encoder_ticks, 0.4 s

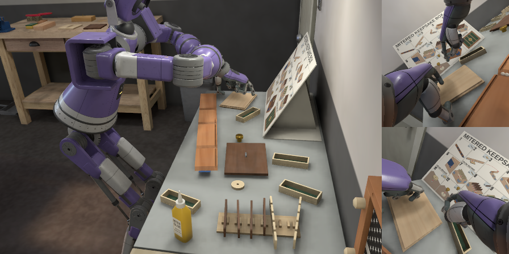R joints 117 13 -99 105 45 -72 85, 505 107 918, 5 5 -100, 95 30 7, 0, tips 33 78 95, 29 110 121, 6 40 64, -10 37 59. L joints 54 78 -49 137 17 -47 64, 457 218 887, 30 -8 -95, -92 24 -31, 31, tips 16 -15 109, 16 -79 111, 7 -43 74, -10 -40 66. Torso joints 400. Base. Camera 633 -1272 1507, -21 86 -46, 98 21 -6
3380,2196,924,3241,2563,1229,3017,0,33,78,95,29,110,121,6,40,64,-10,37,59,2659,2933,1488,3603,2245,1515,2773,31,16,-15,109,16,-79,111,7,-43,74,-10,-40,66,400,0,0,2048

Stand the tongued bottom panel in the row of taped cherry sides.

3389,2247,901,3199,2610,1449,2798,0,33,78,95,29,109,121,6,39,65,-10,37,59,2658,2932,1487,3602,2245,1516,2772,22,17,-23,105,17,-71,106,7,-43,72,-10,-40,64,400,0,0,2048
